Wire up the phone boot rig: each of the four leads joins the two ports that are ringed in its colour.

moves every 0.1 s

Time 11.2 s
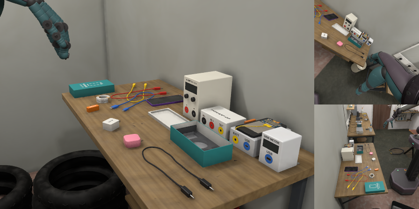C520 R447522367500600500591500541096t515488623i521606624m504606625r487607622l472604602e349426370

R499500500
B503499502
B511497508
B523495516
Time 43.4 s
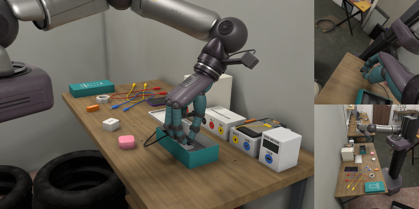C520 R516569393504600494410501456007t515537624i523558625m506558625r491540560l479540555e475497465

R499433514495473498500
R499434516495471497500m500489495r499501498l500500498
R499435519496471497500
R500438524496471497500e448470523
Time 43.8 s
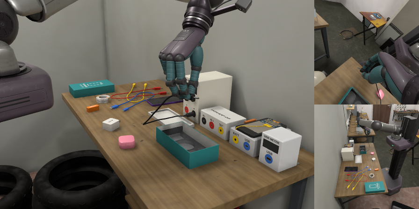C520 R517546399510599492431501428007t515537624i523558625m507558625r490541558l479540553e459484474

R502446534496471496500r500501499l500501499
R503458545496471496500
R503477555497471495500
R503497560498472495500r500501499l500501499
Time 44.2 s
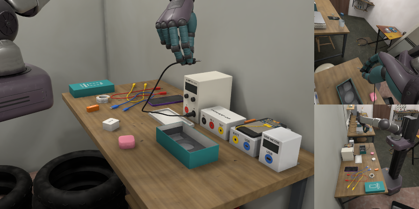C520 R517533415518598493460501408007t515537624i523558625m507558625r490542557l478541552e439476481

R501515560498472495500
R500527558498471495500
R499536554499471495500
R498542551500471494500
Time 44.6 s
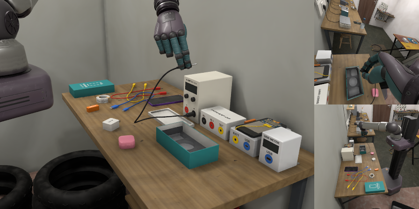C520 R517543436526597499494500400007t515537624i523558625m507558625r490542556l478542551e420478486

R499547546500471494500
R500550542501471495500e471515507
R503554537501472495500e483513505
R505556532502473495500e494512504
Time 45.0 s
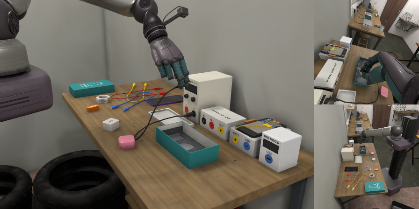C520 R518561452530595509529500404007t515537624i523558625m507558625r490542556l478542551e410483488

R509558525502478496500
R511558519502484497500
R513554512501490498500
R512547508
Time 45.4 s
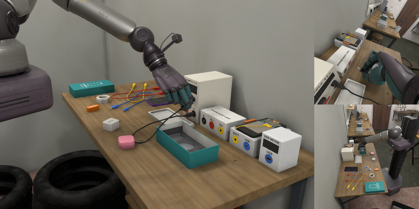C520 R521581459531594516547500411007t515537624i523558625m507558625r490542556l478542551e413490490

R510536504
R507526503
R504515501
hold
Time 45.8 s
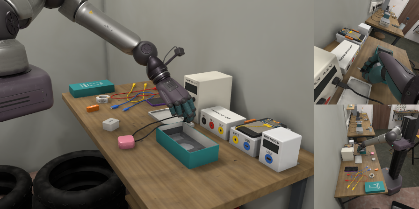C520 R524590461531593517547500412007t515537624i523558625m507558625r490542556l478542551e418497492

hold
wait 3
R501499498
hold
hold
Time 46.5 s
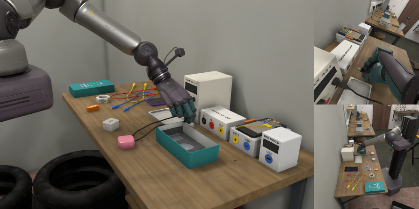C520 R524590460531593517547500412007t515537624i523558625m507558625r490542556l478542551e418497492

hold
R504503501498500505500
R508506503495500510500
R511509505493500515500
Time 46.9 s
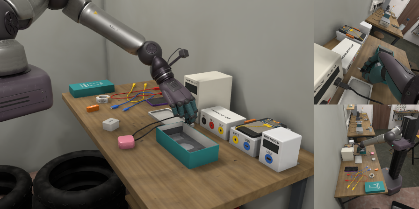C520 R525591461525596513547500412007t515537624i523558625m507558625r490542556l478542551e421498492

R513510506492500517500
R513508507493500515500
R513506506494500511500
R511503505
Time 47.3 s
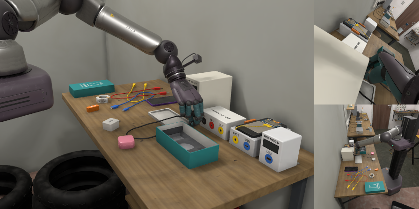C520 R529594464508600504547500412007t515537624i523558625m507558625r490542556l478542551e430502491

R510502503
R508500502500500501500t503521492i498488495m499489494r500501500
R506499502
hold
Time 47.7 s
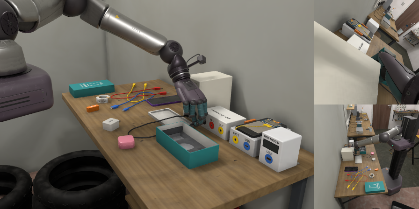C520 R532594465507600504547500412007t515536624i523557625m507558625r490543556l478542551e433503490

hold
hold
R501500499502500498500t504527488i498486494m498487493
R502499499503500495500t506541477i496479490m498480489
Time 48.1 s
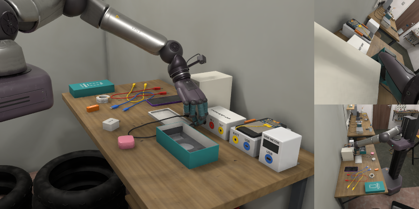C520 R532595465508600505547500412006t515536624i524557625m506558624r490543556l478542551e434503490

R501499499503500494500t508547470i495475487m498477486
R501498500503500493500t508547469m499476485
R502498501
R504498502t509547469
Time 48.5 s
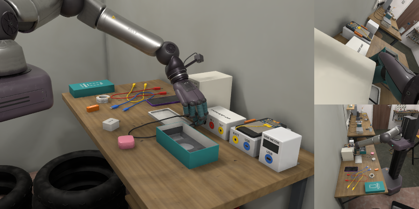C520 R533594466514599508547500412005t515537624i525557625m506557624r490543556l478542551e431503491

R506498503
R506498503
R507498504
R507498504
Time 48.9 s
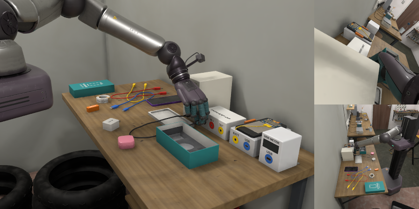C520 R534594466514599507547500412005t514537624i524557625m506557624r490543556l478542551e432504491

R508498505501499499500
R508498505
R509498506i494474486
R510498507
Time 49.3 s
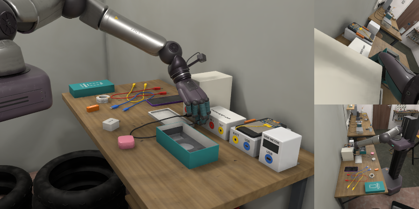C520 R535594467514599507547500411005t513537624i523557625m505557624r490543556l478542551e433504491

Rt510548468i495475488m499477487
hold
hold
hold
R503499501t508538479i498480490m499482490
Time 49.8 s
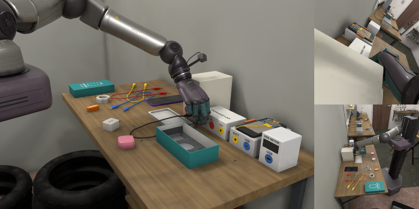C520 R535594467514599507546500411005t512537624i522557625m506558624r490543556l478542551e434505490

R498499498t502514495i499493497m500493497
R497500497t500499500i501501500m499501500
R496499497t501497500i504503500m499503500
R493493496t501496500i501505500m499505500
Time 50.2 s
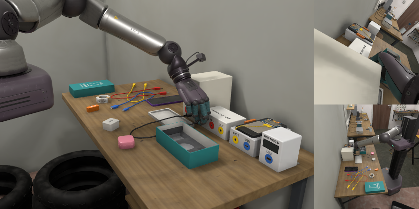C520 R535594467515598508547500412011t512534624i521560625m506560625r490543556l478542551e432504491

R488484494t502492500i502507500m500508500r500498503l501498502
R481471494500498500500t503493500r500499503l500499503e480478501
R476461497500495500500t502496500i502502500m501502500r500498507l501498506e472469500
R474461504500484500500t502500500r500500504
